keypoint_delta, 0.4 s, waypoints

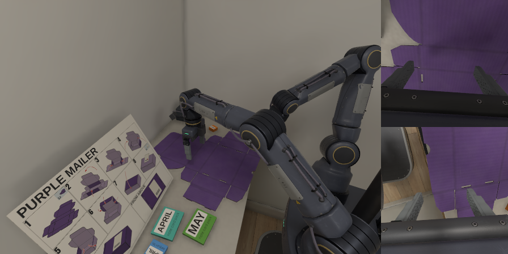R 285 549 700, -21 97 12, -85 -24 47, 80. L 24 561 701, 9 99 -5, 48 0 88, 110. Base. Camera 628, 0 54 84, 100 0 0

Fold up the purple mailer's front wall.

R505507498500500500500500500 L500552502499501500499501500
